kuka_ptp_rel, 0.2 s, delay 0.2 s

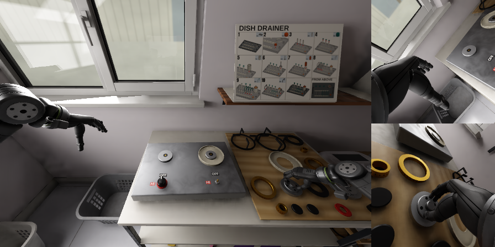R joints 59 59 -69 62 115 -60 -70, 562 -389 821, 1 1 -100, 54 84 1, 33, tips 12 17 105, 20 62 105, 6 62 105, -8 34 55, -18 33 50. L joints -67 79 95 125 87 -81 23, 387 416 1086, 0 0 -100, -100 0 0, 81, tips 13 10 103, 18 -89 104, 3 -90 105, -11 -90 102, -24 -88 86. Torso joints 687. Base. Camera 139 21 1376, 80 19 -56, 23 -97 0

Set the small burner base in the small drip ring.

R: PTP_REL {A1 0.00, A2 -0.07, A3 0.01, A4 -0.14, A5 0.01, A6 -0.03, A7 -0.07}
R: GRIP(22.7)
R: SET_thumb({thumb_x -0.1, thumb_y 6.2, thumb_z -0.1})
R: SET_index({index_x 0.0, index_y -5.1, index_z 0.0})
R: SET_middle({middle_x 0.0, middle_y -5.1, middle_z 0.0})
